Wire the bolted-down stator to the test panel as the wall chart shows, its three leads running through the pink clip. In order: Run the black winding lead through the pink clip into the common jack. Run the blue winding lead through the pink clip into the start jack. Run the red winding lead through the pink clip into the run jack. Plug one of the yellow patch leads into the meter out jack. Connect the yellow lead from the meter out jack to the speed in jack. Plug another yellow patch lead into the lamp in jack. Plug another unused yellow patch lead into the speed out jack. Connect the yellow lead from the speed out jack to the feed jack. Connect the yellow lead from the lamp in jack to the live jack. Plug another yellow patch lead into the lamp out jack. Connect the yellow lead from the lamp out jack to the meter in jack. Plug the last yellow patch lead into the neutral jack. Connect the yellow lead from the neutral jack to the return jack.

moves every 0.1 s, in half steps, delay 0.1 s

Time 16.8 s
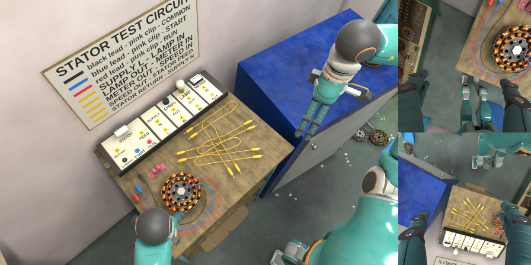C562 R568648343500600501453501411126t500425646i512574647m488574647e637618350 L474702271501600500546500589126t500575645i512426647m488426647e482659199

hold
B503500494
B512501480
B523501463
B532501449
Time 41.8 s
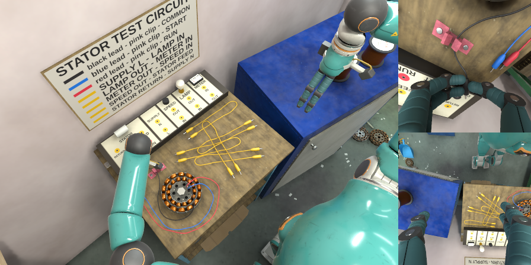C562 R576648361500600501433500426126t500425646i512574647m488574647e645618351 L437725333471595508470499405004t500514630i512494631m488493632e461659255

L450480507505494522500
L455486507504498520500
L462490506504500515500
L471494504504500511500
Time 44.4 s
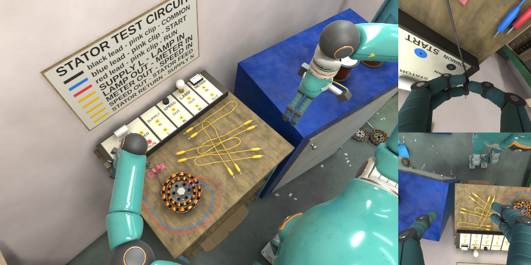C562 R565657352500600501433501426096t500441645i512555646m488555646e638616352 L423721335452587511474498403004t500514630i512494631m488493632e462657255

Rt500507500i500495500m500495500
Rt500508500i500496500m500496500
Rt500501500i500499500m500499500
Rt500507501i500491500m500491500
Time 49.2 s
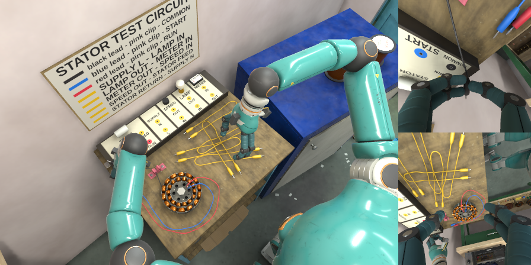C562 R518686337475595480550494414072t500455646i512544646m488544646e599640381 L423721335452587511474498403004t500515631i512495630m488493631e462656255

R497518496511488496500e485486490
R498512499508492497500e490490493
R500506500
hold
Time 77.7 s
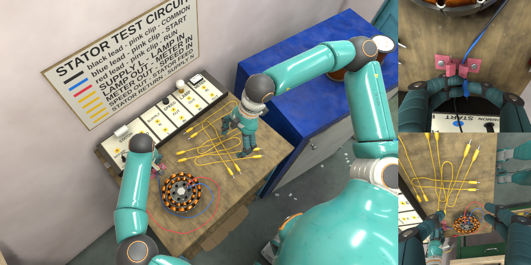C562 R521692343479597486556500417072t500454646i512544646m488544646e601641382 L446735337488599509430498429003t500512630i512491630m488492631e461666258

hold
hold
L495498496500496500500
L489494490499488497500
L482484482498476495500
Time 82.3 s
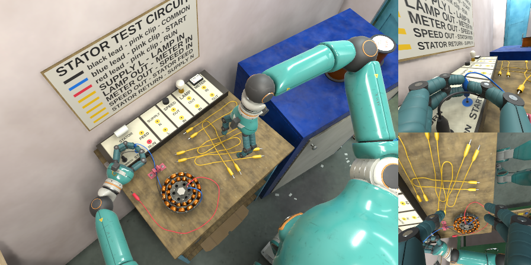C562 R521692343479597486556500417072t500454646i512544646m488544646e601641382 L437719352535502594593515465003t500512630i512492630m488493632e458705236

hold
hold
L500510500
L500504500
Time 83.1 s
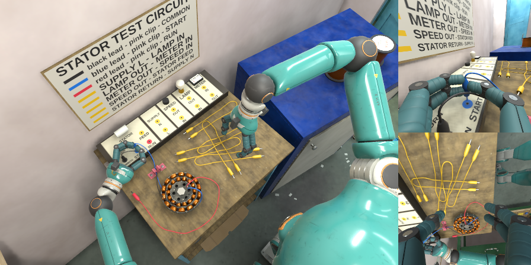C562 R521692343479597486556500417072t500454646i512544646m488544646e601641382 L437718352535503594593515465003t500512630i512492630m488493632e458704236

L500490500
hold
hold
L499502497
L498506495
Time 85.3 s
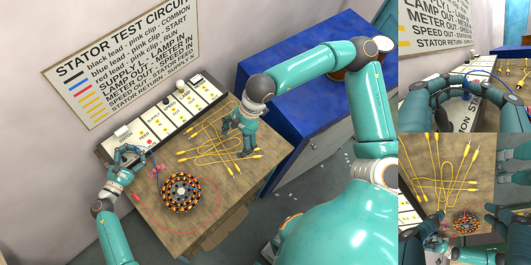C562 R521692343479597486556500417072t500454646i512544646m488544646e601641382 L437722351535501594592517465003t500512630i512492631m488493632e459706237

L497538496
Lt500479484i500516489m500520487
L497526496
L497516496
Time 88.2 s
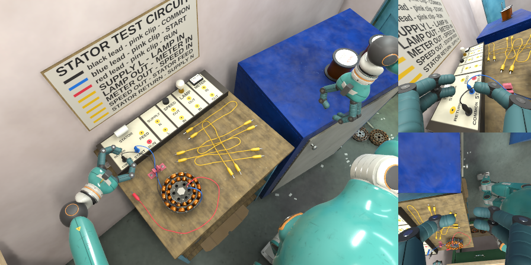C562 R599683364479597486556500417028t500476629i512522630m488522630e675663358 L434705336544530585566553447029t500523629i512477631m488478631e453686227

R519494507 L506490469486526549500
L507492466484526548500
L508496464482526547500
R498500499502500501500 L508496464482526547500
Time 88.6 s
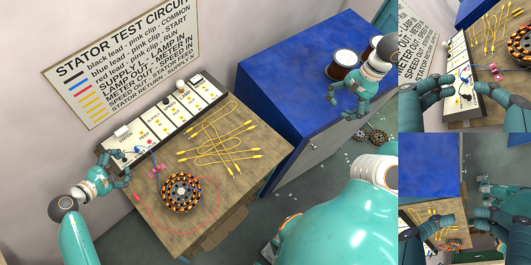C562 R602682365480597486556500417028t500476629i512522630m488522630e676664357 L435704329544553573536564432029t500523629i512477631m488478631e452678226

L509496462480528546500
L511498463479530543500
L510500465477530542500
L510504465477530542500
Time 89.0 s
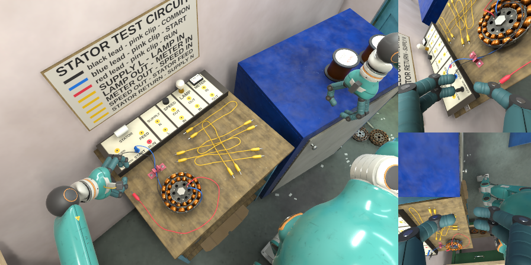C562 R602682365479597486556501417028t500476629i512522630m488522630e676664357 L437704319534578552494557418029t500523629i512477631m488478631e453667224

L509510467477532542500
L508516469477532540500
L508526475475534539500
L509538477474534536500
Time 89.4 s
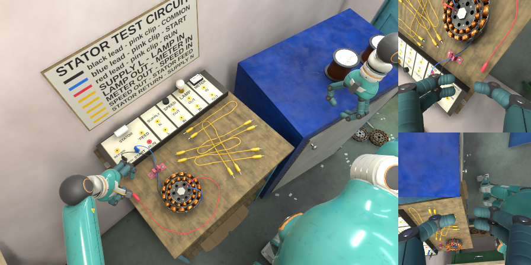C562 R602682365479597486556501417028t500476629i512522630m488522630e676664357 L438707313520592533463538416029t500523629i512477631m488478631e454663224

L508552484473534534500
L506562487472534531500
L505568494477528525500e501504525
L504566497482522518500
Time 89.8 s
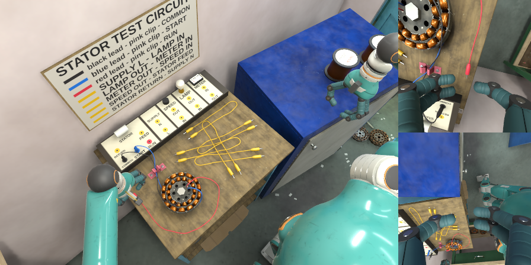C562 R602682365479597486556501417028t500476629i512522630m488522630e676664357 L439719309502599511436509424029t500523629i512477631m488478631e454663229

L501550498489512510500
L501532498
L500514500500500500500
hold
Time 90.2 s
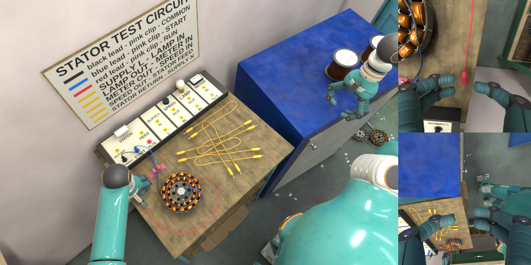C562 R602682365479597486556501417028t500476629i512522630m488522630e676663357 L439729308496600504430500429029t500523629i512477631m488478631e454665232

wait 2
L500508500t500496500i500505500m500505500
L500518500
L500524500t500496500i500505500m500505500
L500526500t500501500i500501500m500501500
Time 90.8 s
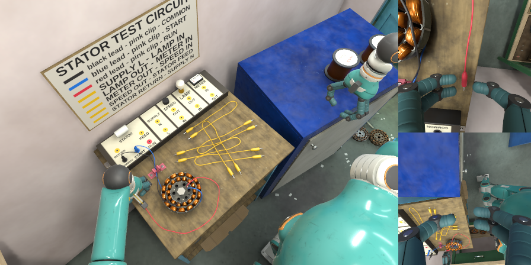C562 R602682365479597486556501417028t500476629i512522630m488522630e676663357 L439731308496600504430500429023t500521629i512480631m488481631e454666232

L500522500t500497498i500504498m500504498
L500516500t500499500i500501500m500501500
L500512500t500496498i500504498m500504498
L500510500t500492496i500508497m500508497
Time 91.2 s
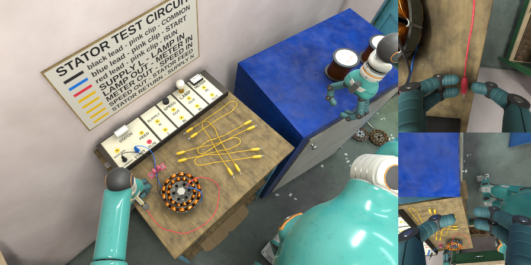C562 R602682365479597486556501417028t500476629i512522630m488522630e676663357 L439735308496600504430500429018t500519628i512483630m488484630e453668232

Lt500500501i500499501m500499501
Li500497502
Lm500495502
hold
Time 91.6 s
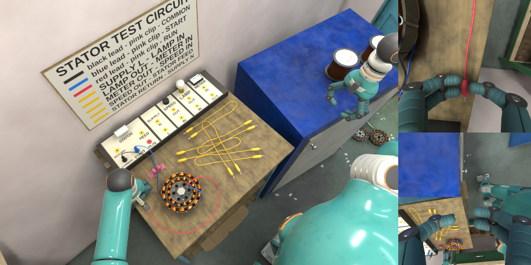C562 R602682365479597486556501417028t500476629i512522630m488522630e676663357 L439737308496600504430500429014t500516628i512485630m488486630e453669232

Lt500496501i500503501m500504500
Lt500494500i500504500m500505500
Li500505500m500505500
Lt500496500i500505500m500505500
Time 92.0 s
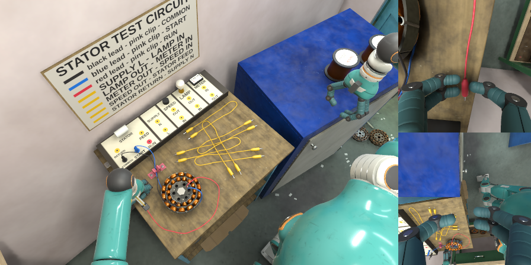C562 R602682365479597486556501417028t500476629i512522630m488522630e676663357 L439737308496600505430501429010t500514630i512487630m488487631e453669232

Lt500501500i500505500m500501500
Lt500498498i500502499m500503498
Lt500490493i500507496m500508495
Lt500483488i500511492m500513492
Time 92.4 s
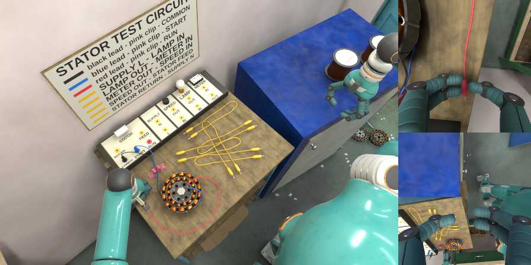C562 R602682365479597486556501417028t500476629i512522630m488522630e676663357 L439736308496600505430500429007t500514630i512490631m488489631e453668232

Lt500483487i500513491m500514491
L500494500t500483488i500515491m500516491
L500488500
L500476500
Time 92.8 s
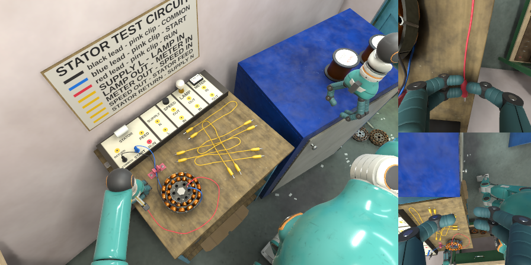C562 R602682365479597486556501417028t500476629i512522630m488522630e676663357 L439736308496600504430500429003t500510628i512491629m488490630e453668232

L500466500t500483488m500516491
L500466500
L500472500
L500486500
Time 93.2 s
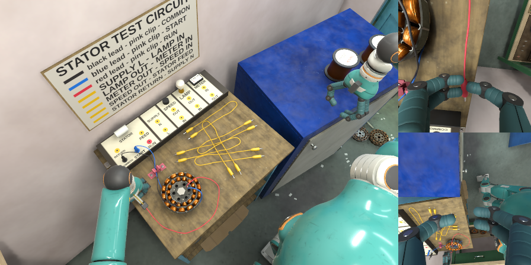C562 R602682365479597486556501417028t500476629i512522630m488522630e676663357 L439730308496600505430500429003t500511628i512491629m488490630e454666232

hold
L500500500
hold
hold
L506498510
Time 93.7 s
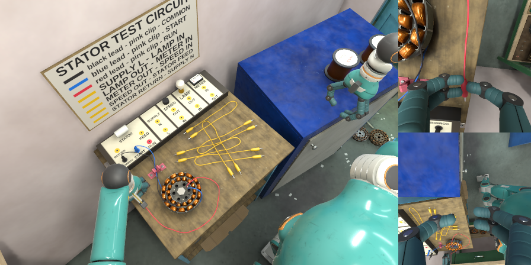C562 R602682365479597486556501417028t500476629i512522630m488522630e676663357 L439728308496600504430500429003t500511628i512491629m488490630e454665232

L514496522
L526492539
L534490554
L542488569498500499500
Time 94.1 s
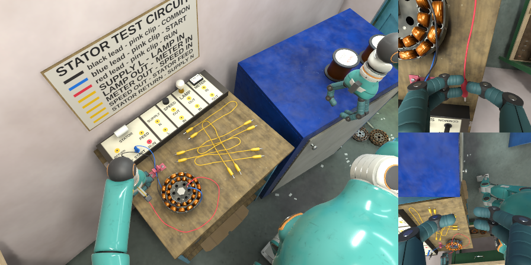C562 R602682365479597486556501417028t500476630i512522630m488522630e676663357 L443727314496600504430501429003t500511628i512491629m488490630e454665236

L545488577
L536492577
L519498567500498500500
R500500500 L504504551
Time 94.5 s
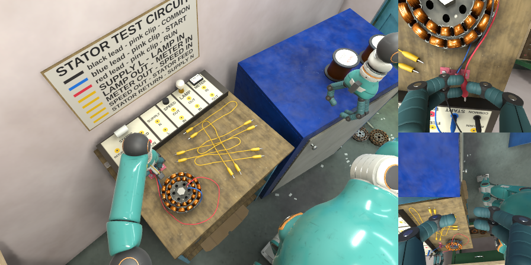C562 R602682365479597486556501417028t500476629i512522630m488522630e676663357 L452725330497600503430500429003t500511628i512491629m488490630e459665252

L493508539
L488510525
L489508515
hold
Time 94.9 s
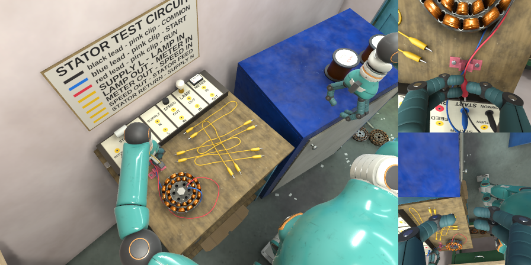C562 R602682365479597486556501417028t500476629i512522630m488522630e676663357 L450727338497600503430500428003t500511628i512491629m488490630e463667262

L499502502
hold
L500500500
L498500499498498499500
L499504497495492493500
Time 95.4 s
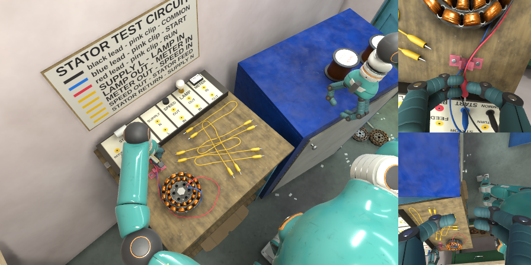C562 R602682365479597486556501417028t500476629i512522630m488522630e676663357 L450727338497600503430500428003t500511628i512491629m488490630e463667263

L499512497491486487500
L496518498494486490500
L496522500499490497500
R500500500 L496522500504494506500
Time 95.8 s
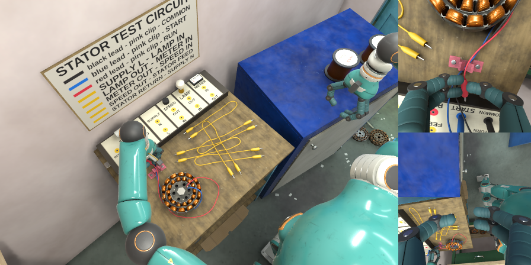C562 R602682365479597486556501417028t500476629i512522630m488522630e676663357 L449729338503600499436501423003t500511628i512491629m488490630e465669266

L497520501506498512500
L500518500507500514500
L500518500507500512500
L500512500505500507500
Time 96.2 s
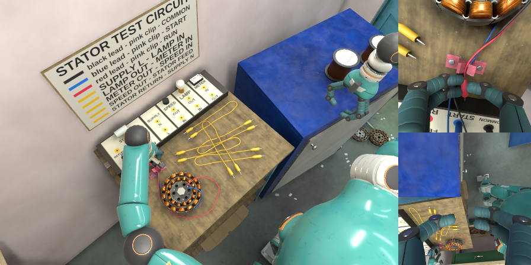C562 R602682365479597486556501417028t500476629i512522630m488522630e676663357 L449734338496600502438499421003t500511629i512491629m488490630e463671263

L504506502503500504500
L506502505
L509500509
L511498510
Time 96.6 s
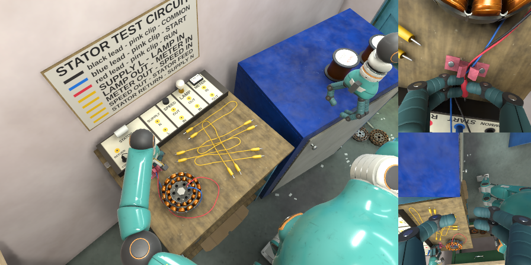C562 R602682365479597486556501417028t500476629i512522630m488522630e676663357 L449735338492600505438499421003t500511629i512491629m488490630e463671262

L511498510
hold
hold
hold
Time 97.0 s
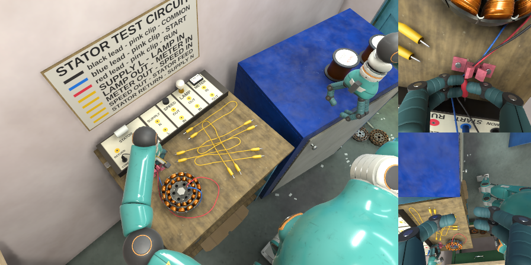C562 R602682365479597486556501417028t500476629i512522630m488522630e676663357 L451735340492600505438499421003t500511629i512491629m488490630e463671263

hold
L505496504500502500500
L511490510499502497500
L521480521496496494500
L528470529496486494500
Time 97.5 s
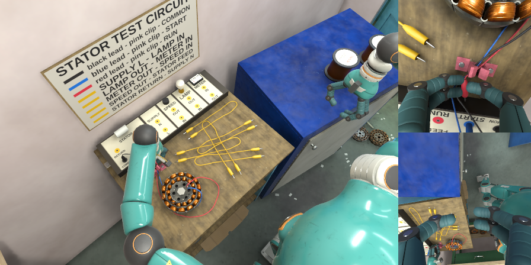C562 R602682365479597486556501417028t500476629i512522630m488522630e676663357 L452734341494600504438500422003t500511629i512491630m488490630e464670264

L532460535502474492500
L528452538508468488500
L521446530517472479500
L509444518525482470500t500482487i500515491m500516490
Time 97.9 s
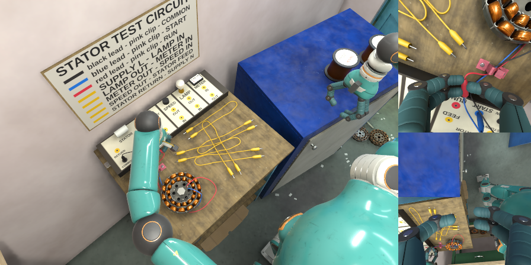C562 R602682365479597486556501417028t500476629i512522630m488522630e676663357 L459724349501600507454507411003t500511629i512491630m488490630e469668271

L498450508533490463500
L496460505540494459500
L495470506541496460500
L495478511543496461500
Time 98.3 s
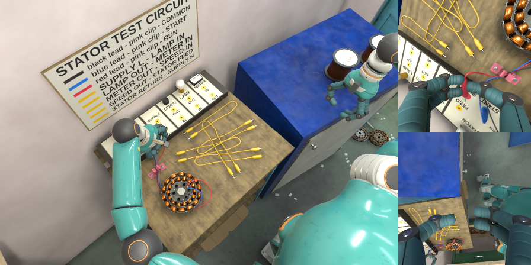C562 R602682365479597486556501417028t500476629i512522630m488522630e676663357 L460714352527591533468540414003t500511629i512491630m488490630e463669262

L496486513541492460500
L494494513541488460500
L495500515539484461500
L497502516537482460500
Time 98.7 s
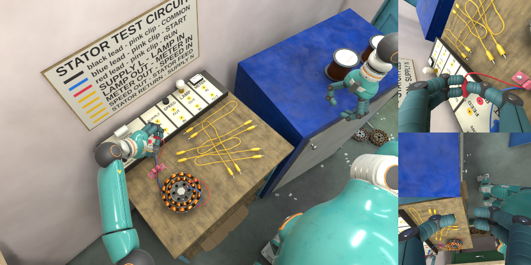C562 R602682365479597486556501417028t500476629i512522630m488522630e676663357 L459711355546565560490571431003t500511629i512491630m488490630e458680252

L499504517533478458500
L497506516526474455500
L499504517518472453500
L499504515512472452500
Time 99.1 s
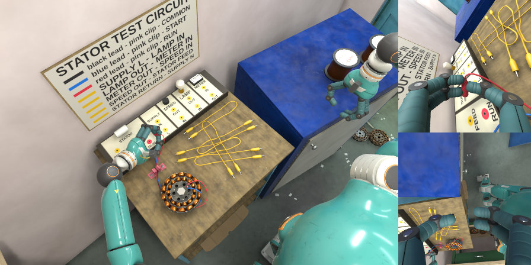C562 R602682365479597486556501417028t500476629i512522630m488522630e676663357 L459711360549534580526582449003t500511629i512491630m488490630e457695244

L501504512506474450500
L502504510500476449500
L500502509496478447500
L501500507495478446500e498508481
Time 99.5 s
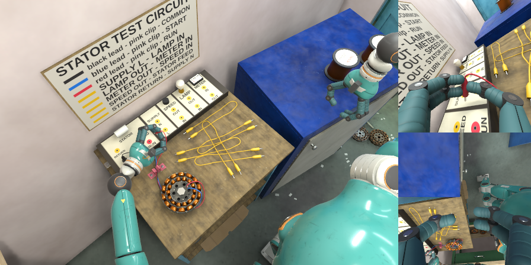C562 R602682365479597486556501417028t500476629i512522630m488522630e676663357 L458711363540513591568562461003t500511629i512491630m488490630e459706239

L502502505492480447500e492490480
L501500503489482448500e490480484
L497502501489486448500e491478487
L492502498489488453500
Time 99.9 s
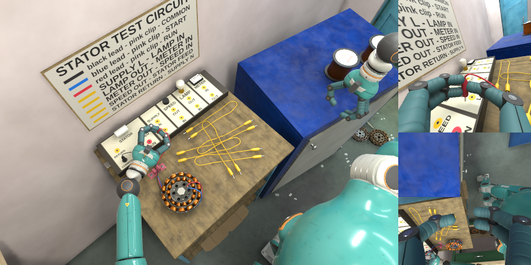C562 R602682365479597486556501417028t500476629i512522630m488522630e676663357 L458711364532506595589532468003t500511629i512492630m488490630e458703236

L477502493492490465500e494482490
L466502488495494478500e495480493
L456508486e495484497
L458514486499500497500e497492501
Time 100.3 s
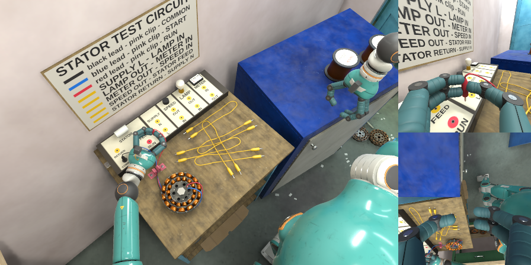C562 R602682365479597486556501417028t500476629i512522630m488522630e676663357 L451712361527504596596509472003t500511629i512492630m488490630e456699234

L469514492e499496502
L484512497e501498503
hold
hold
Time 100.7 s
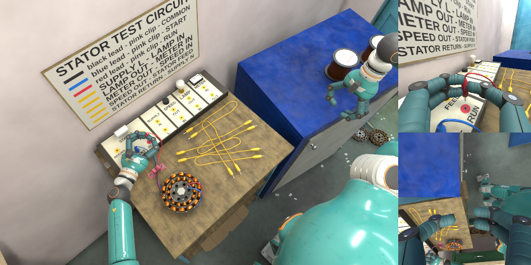C562 R602682365479597486556501417028t500476629i512522630m488522630e676664357 L447715360527504596596508472003t500511629i512492630m488490630e456698235

L500500500
hold
L500502500
L500506500
L499512502501500498500
L499518502
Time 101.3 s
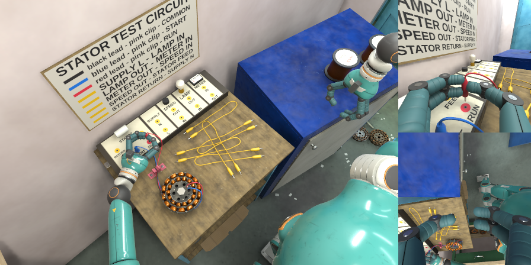C562 R602682365479597486556501417028t500476629i512522630m488522630e676664357 L447715360527504596596508472003t500511629i512492630m488490630e456699235

L499520502
L500518500
L500516500
L500512500
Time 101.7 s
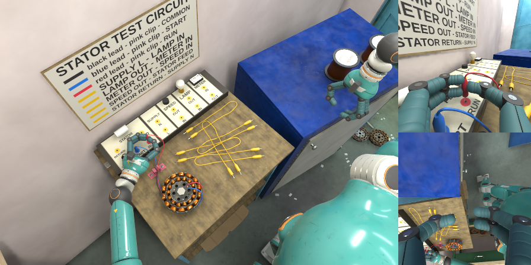C562 R602682365479597486556501417028t500476629i512522630m488522630e676664357 L447719360527504596596508472003t500511629i512492630m488490630e457701236

L500508500
L500508500
hold
hold
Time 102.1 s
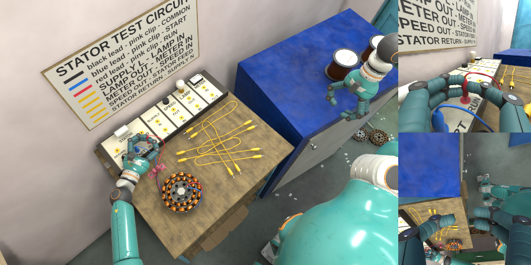C562 R602682365479597486556501417028t500476629i512522630m488522630e676664357 L447720360527503596596508472003t500511629i512491630m488491630e457702236

L498510499
L498514499
L499520497
L498524499
L498528499
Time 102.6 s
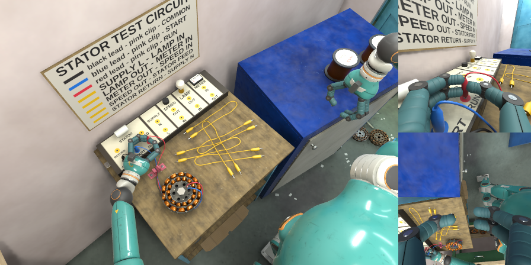C562 R602682365479597486556501417028t500476629i512522630m488522630e676663357 L447722361528503596596508472003t500511629i512491630m488490630e458703237

L499534497498498499500
L499536497
L498532499
hold
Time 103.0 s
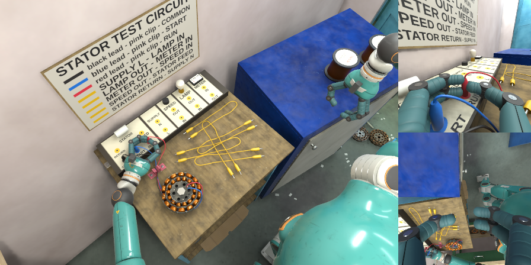C562 R602682365479597486556501417028t500476629i512522630m488522630e676663357 L447723360527502596596508473003t500511629i512491630m488490630e458705237

L498528499
L498516499
L498504499
L498498499
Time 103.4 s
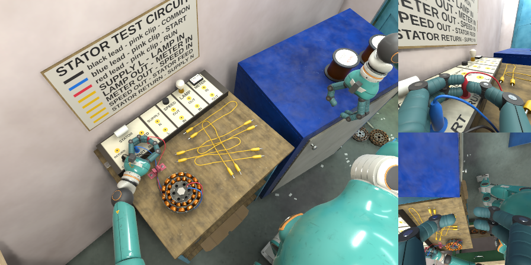C562 R602682365479597486556501417028t500476629i512522630m488522630e676664357 L447723360527503596596508473003t500511629i512491630m488491630e458704237

L498496499
hold
L500500500
hold
hold
